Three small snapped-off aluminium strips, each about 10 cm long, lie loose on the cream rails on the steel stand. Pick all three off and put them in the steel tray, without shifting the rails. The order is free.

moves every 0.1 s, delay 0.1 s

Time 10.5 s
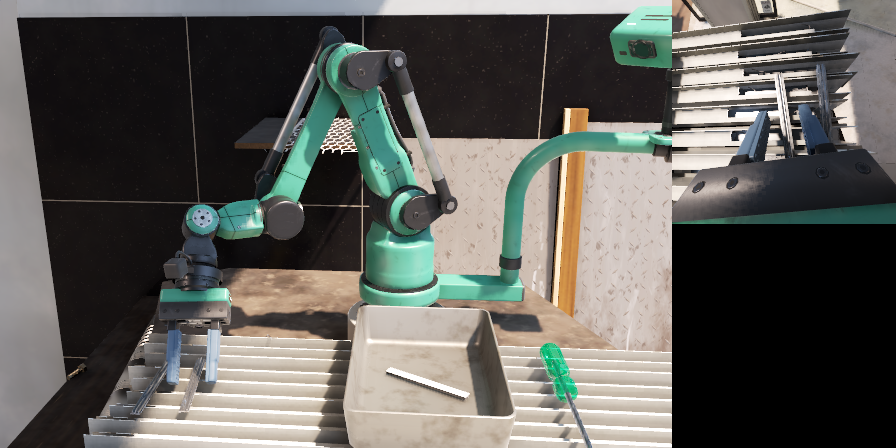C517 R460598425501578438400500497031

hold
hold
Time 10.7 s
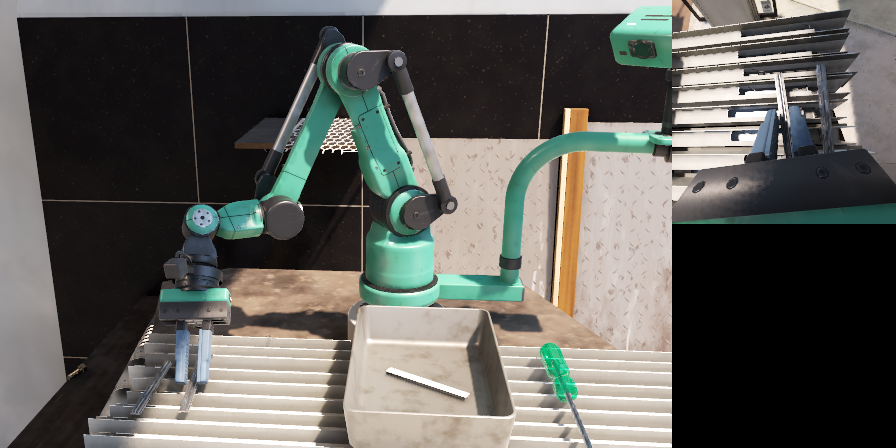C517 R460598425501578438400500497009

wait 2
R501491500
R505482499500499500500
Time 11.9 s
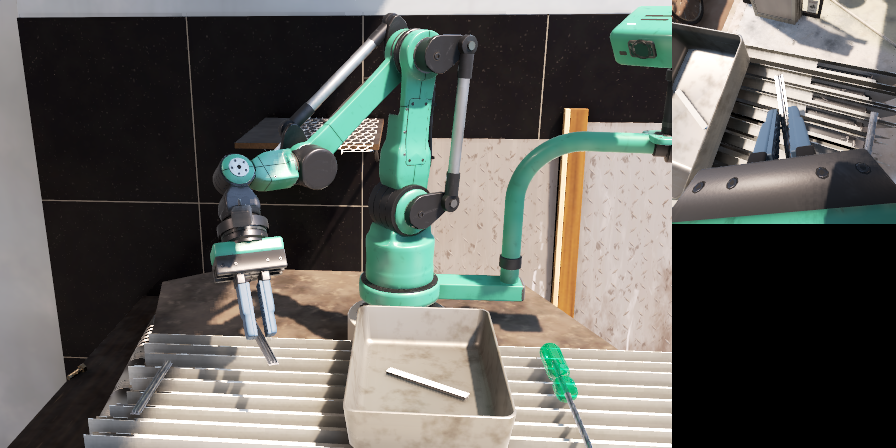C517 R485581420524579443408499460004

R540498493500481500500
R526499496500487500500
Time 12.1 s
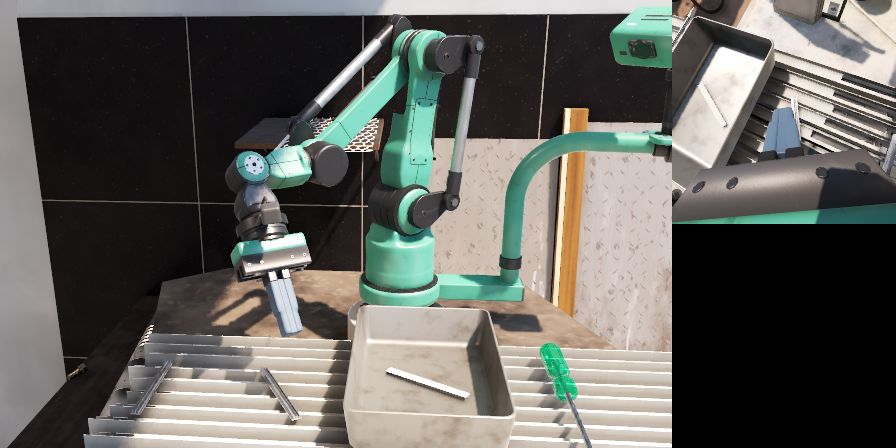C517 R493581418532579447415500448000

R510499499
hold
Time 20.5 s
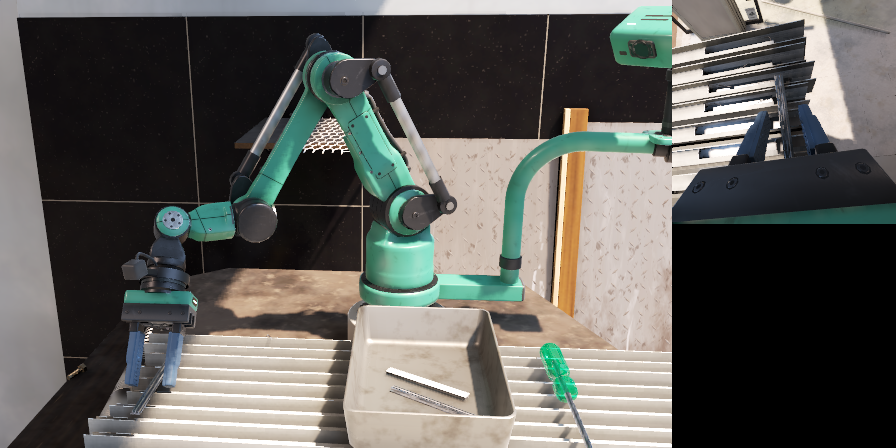C517 R449598423495578437400500508031

R500500500500500500469
hold
hold
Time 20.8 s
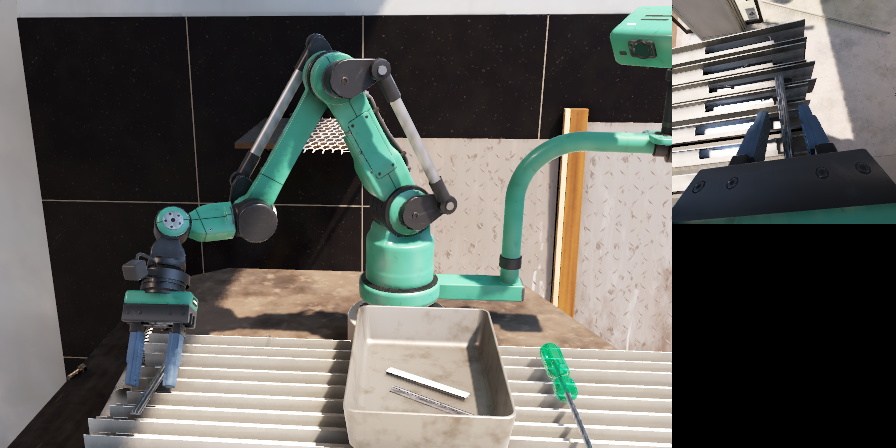C517 R449598423495578437400500508031

hold
hold
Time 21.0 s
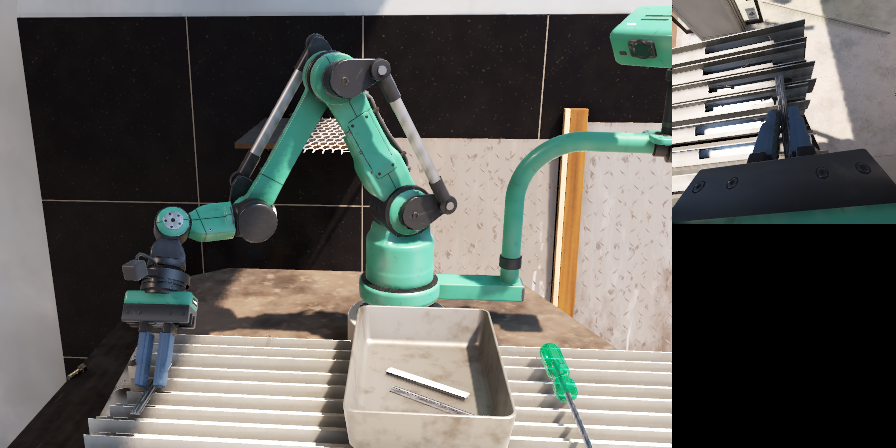C517 R449598423495578437400500508009

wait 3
R502491500
R505481499
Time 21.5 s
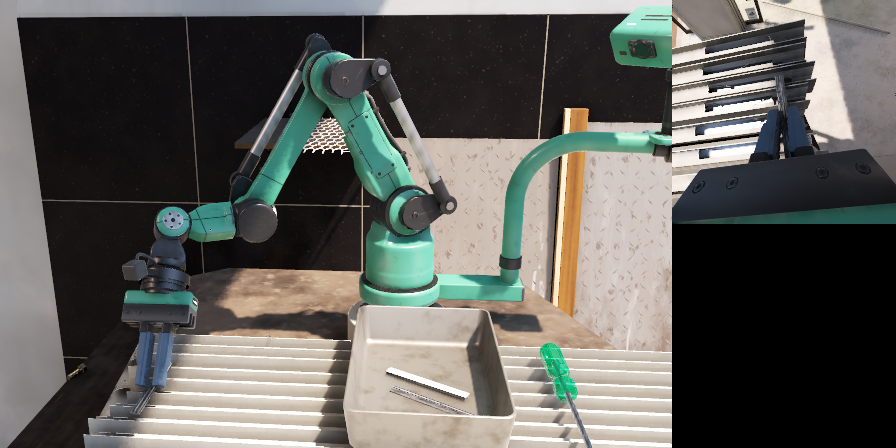C517 R449598423495578437400500508008

R515474495500495500500
R527471492500490500500
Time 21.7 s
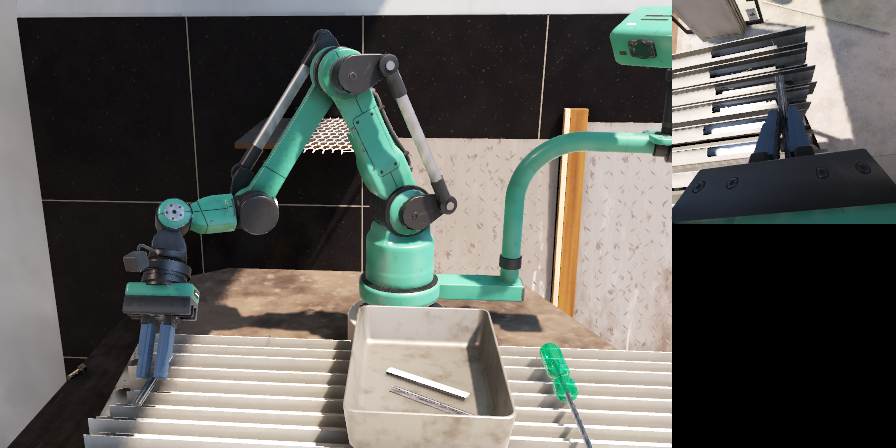C517 R451593423496578437400500507008

R537473490500485500500
R542480489500482500500
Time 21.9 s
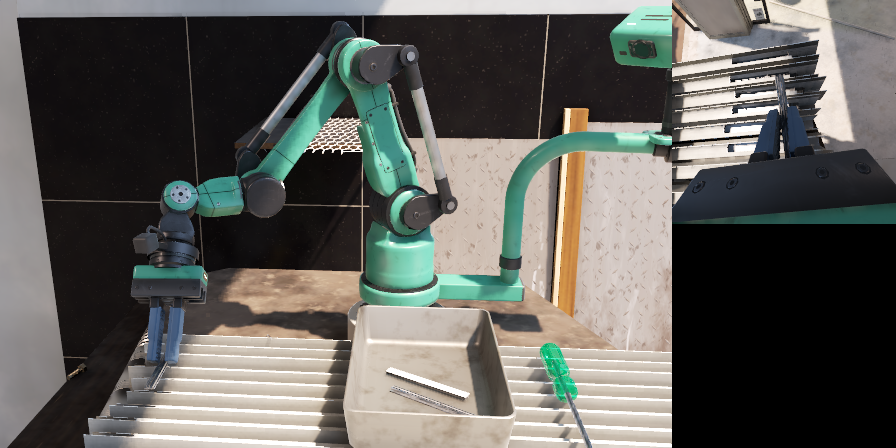C517 R457587421501578437400500498008

R543486489500481500500
R542490489500480500500
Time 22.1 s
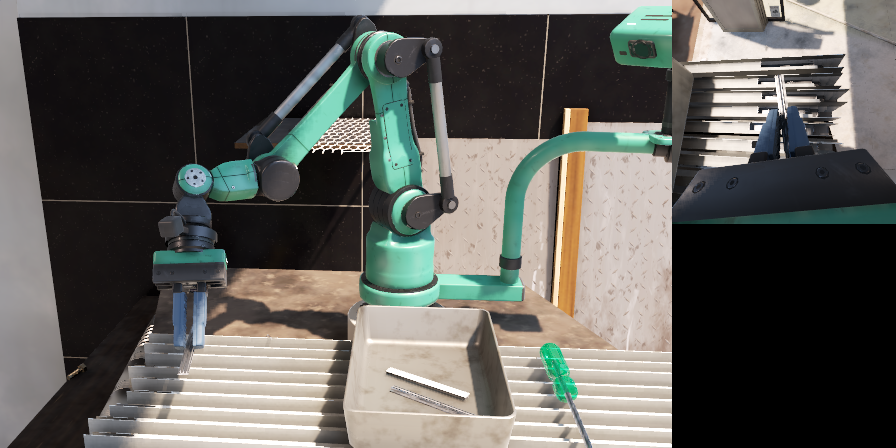C517 R466583419509578438401500485008

R541493490500480500500
R539495491500481500500
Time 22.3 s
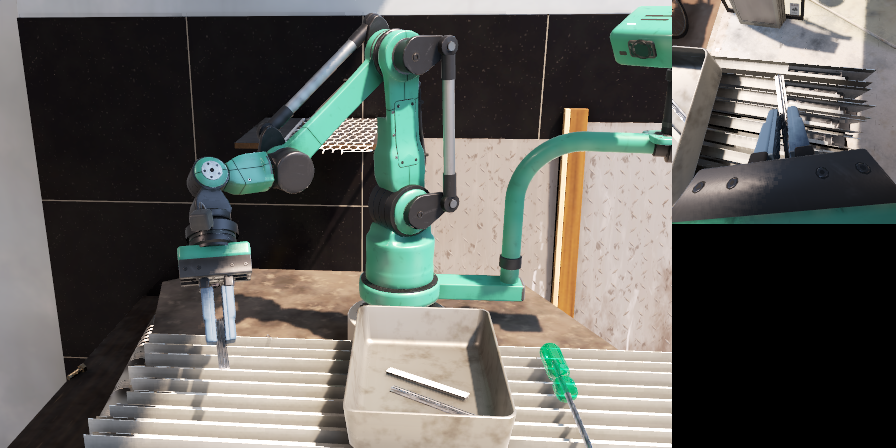C517 R475582416518578440404500471008

R539497491500481500500
R540498490500480499500
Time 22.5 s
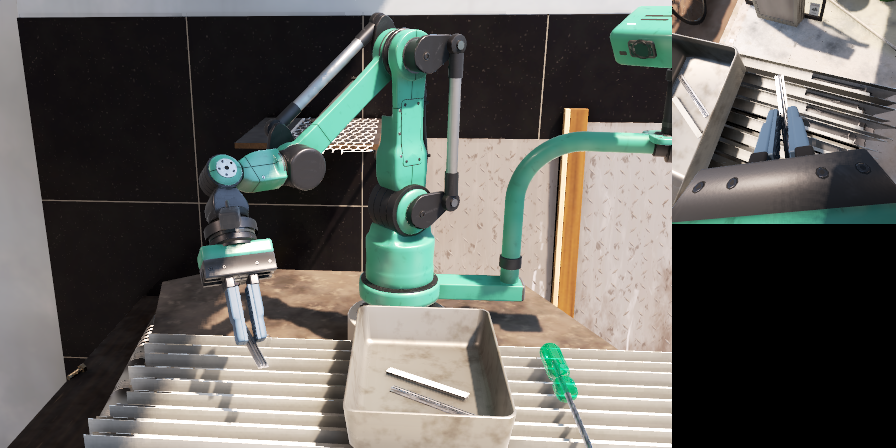C517 R483581415526578443409499458008

R540498490500481499500
R540499491500481500500
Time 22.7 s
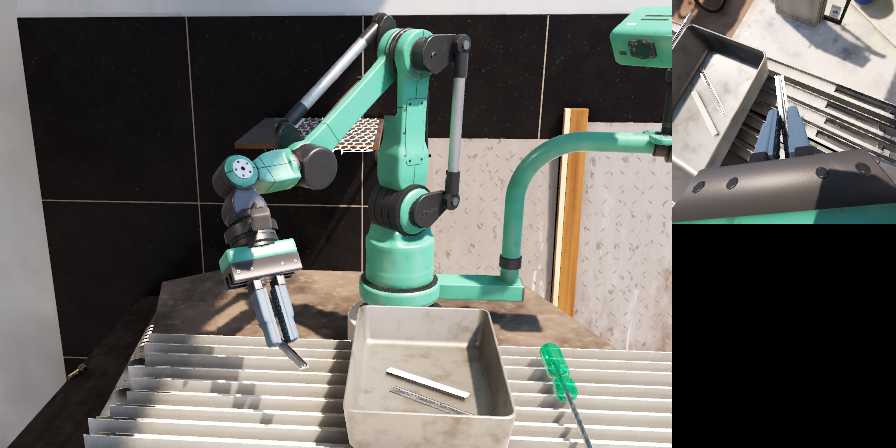C517 R492580412534578448416500445008

R542500490500481500500
R546502489500481500500
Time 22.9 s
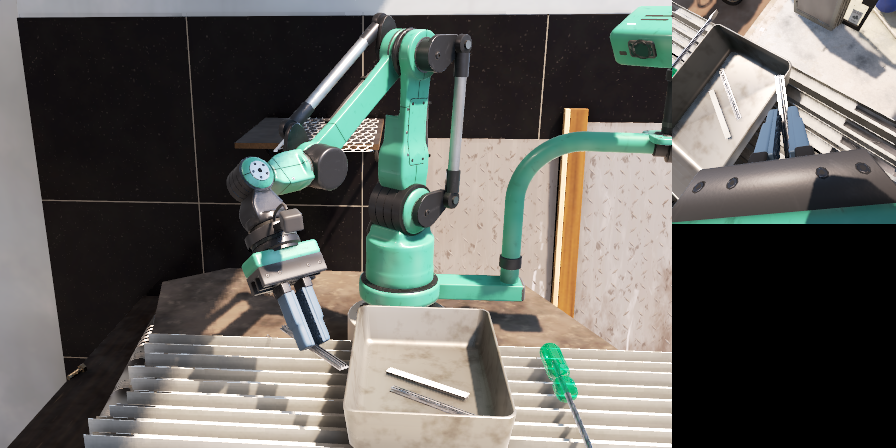C517 R500580411540579453424500435008

R549505488500483500500
R549509488500486499500
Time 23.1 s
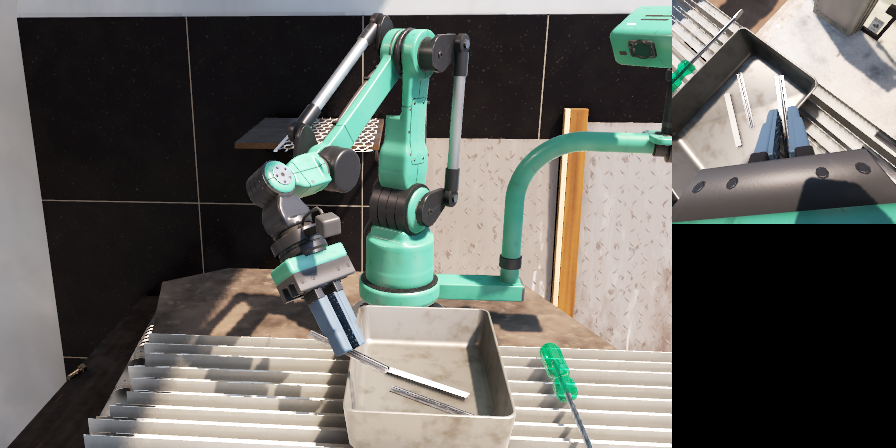C517 R510581408546579459434500425008

R541517490500492499500
R531524492
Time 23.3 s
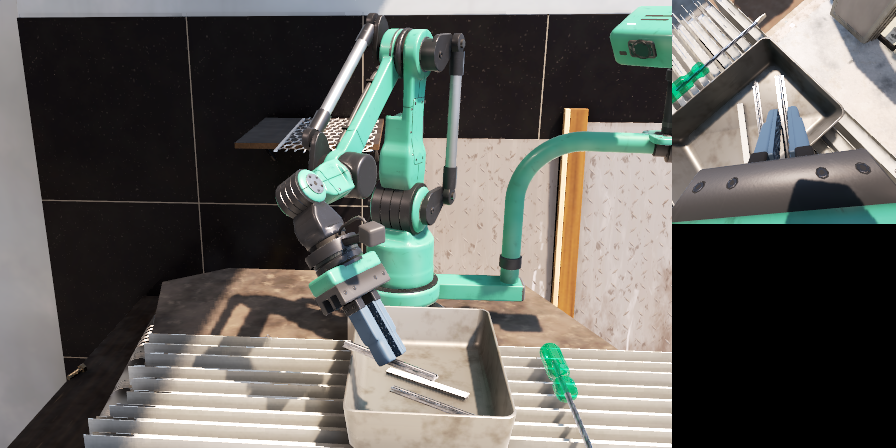C517 R520583406550579464441500419008

R518528494
R508526497500500500500
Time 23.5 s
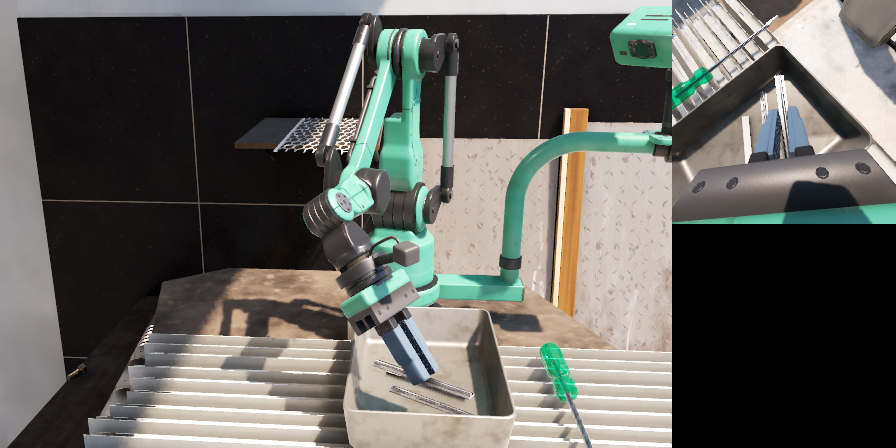C517 R525589404551578464442500419008

R502520500
R501514500500500500514
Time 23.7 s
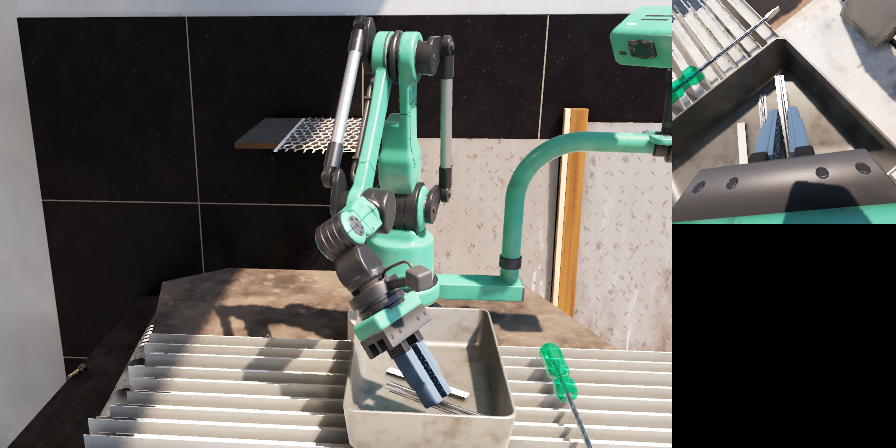C517 R527594404551578464442500419008

R500507500
hold
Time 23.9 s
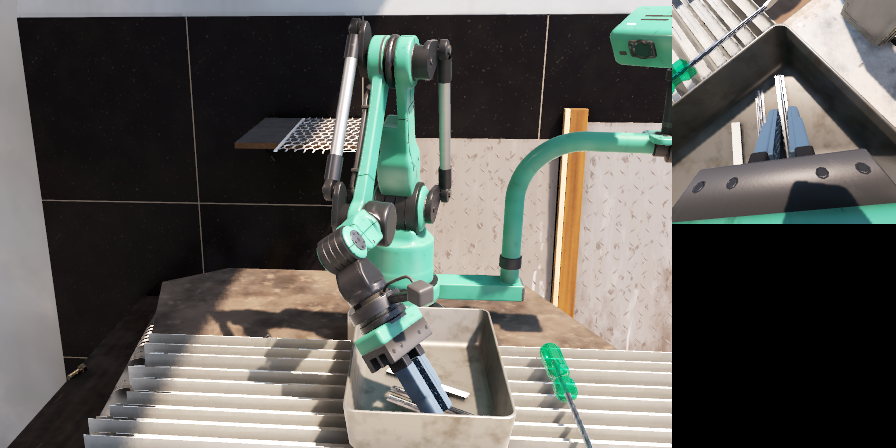C517 R527596404551578464442500419008

hold
hold
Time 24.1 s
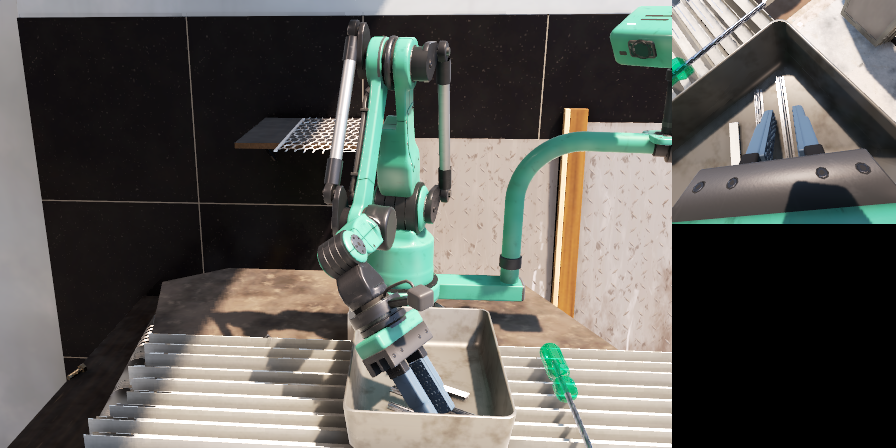C517 R527596404551578464442500419022

hold
R499490500
